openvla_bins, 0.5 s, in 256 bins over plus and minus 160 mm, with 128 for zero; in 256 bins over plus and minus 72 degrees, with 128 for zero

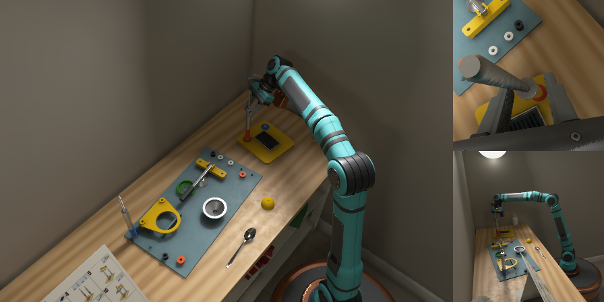R 96 -170 1630, -51 71 48, -42 -70 58, 36. Base. Camera 1347, 0 -64 -77

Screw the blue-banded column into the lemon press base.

160 80 84 129 126 128 54 128 128 128
